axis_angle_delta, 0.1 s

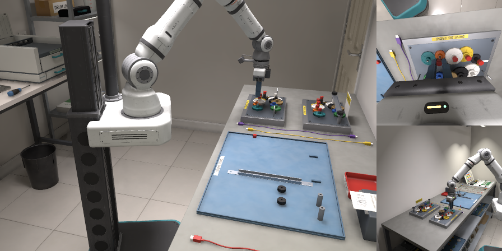R 565 199 102, -1 -1 -100, 33 94 -1, 14. Base. Camera 174 -1234 615, 5 91 -42, 100 -5 0

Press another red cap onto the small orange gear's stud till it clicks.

position: 0.0 0.3 -1.0; rotation: 0.92 -0.38 -0.06 0.2; gripper: 0.0
base: 0.0 0.0 0.0
